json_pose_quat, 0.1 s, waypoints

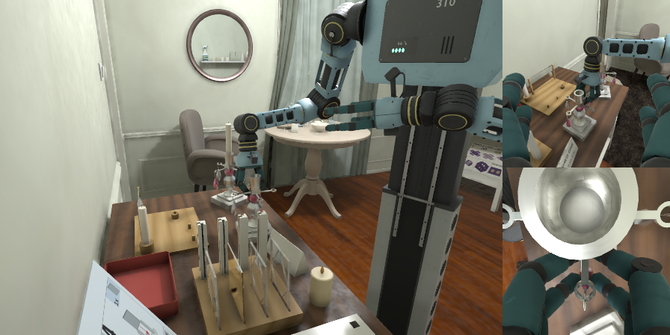R 286 -391 908, 12 22 -97, 86 -51 -1, 0, tips 19 -5 131, 19 8 131, -19 12 131, -19 -13 131. L 266 -98 1188, 7 -98 -17, -100 -8 0, 112, tips 19 66 131, 19 -66 131, -19 -66 131, -19 66 131. Base. Camera 926 262 1306, -66 -68 -32, -71 70 0
{"right": {"position": [0.286, -0.391, 0.908], "rotation": [0.066, -0.863, -0.490, -0.104], "gripper": 0.000, "thumb": [0.019, -0.005, 0.131], "index": [0.019, 0.008, 0.131], "middle": [-0.019, 0.012, 0.131], "ring": [-0.019, -0.013, 0.131]}, "left": {"position": [0.266, -0.098, 1.188], "rotation": [0.437, 0.562, -0.521, 0.471], "gripper": 0.112, "thumb": [0.019, 0.066, 0.131], "index": [0.019, -0.066, 0.131], "middle": [-0.019, -0.066, 0.131], "ring": [-0.019, 0.066, 0.131]}, "base": [0.000, 0.000, 0.000]}

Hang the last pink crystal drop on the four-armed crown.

{"right": {"position": [0.286, -0.391, 0.904], "rotation": [0.061, -0.863, -0.491, -0.107], "thumb": [0.019, -0.003, 0.130], "index": [0.019, 0.004, 0.129], "middle": [-0.019, 0.007, 0.129], "ring": [-0.019, -0.008, 0.129]}, "left": {"position": [0.266, -0.097, 1.188], "rotation": [0.437, 0.563, -0.521, 0.469]}}
